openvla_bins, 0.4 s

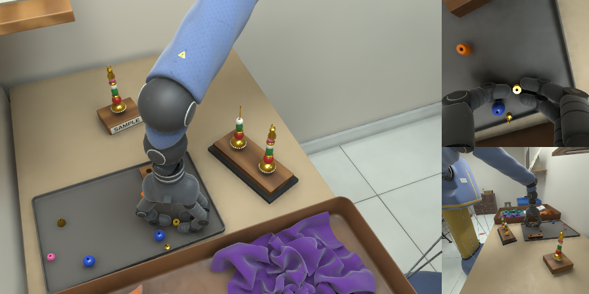R -101 169 936, -2 67 75, 100 5 -2, 15, tips 0 -20 159, 15 17 160, -15 18 160. Base. Camera 820, 1 -66 -75

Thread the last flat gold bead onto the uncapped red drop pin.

128 128 128 128 128 128 3 128 134 128 128 122 128 128 122 128 128 128 128
